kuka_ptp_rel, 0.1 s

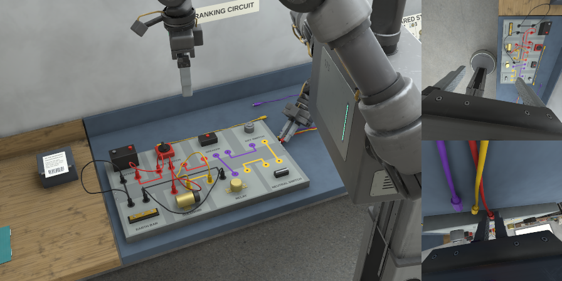R joints -24 73 -89 83 63 22 -124, 98 -506 31, 62 44 -65, -57 82 1, 13. L joints 153 -16 -129 81 -31 67 -157, 450 -80 590, 0 0 -100, 0 -100 0, 110. Torso joints 933. Base. Camera 470 828 1135, -6 -78 -63, -99 12 -5

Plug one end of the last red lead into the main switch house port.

R: PTP_REL {A1 -1.32, A2 2.31, A3 -0.22, A4 4.80, A5 1.26, A6 -0.30, A7 2.44}
R: GRIP(0.1)
